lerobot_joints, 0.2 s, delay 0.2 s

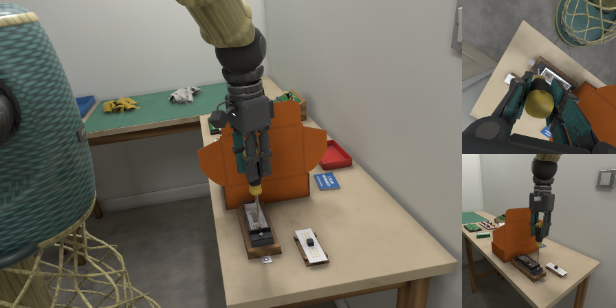R joints 146 32 28 130 -61 -47 44, 558 -175 219, 0 1 -100, -29 96 1, 31. Torso joints 659. Camera 456 -809 549, 9 90 -42, 98 -15 -12
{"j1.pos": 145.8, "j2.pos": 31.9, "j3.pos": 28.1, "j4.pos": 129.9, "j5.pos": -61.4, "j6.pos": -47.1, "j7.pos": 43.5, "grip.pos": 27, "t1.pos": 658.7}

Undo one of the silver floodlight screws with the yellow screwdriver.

{"j1.pos": 150.4, "j2.pos": 22.8, "j3.pos": 20.6, "j4.pos": 129.9, "j5.pos": -51.1, "j6.pos": -38.6, "j7.pos": 83.7, "grip.pos": 19, "t1.pos": 657.7}
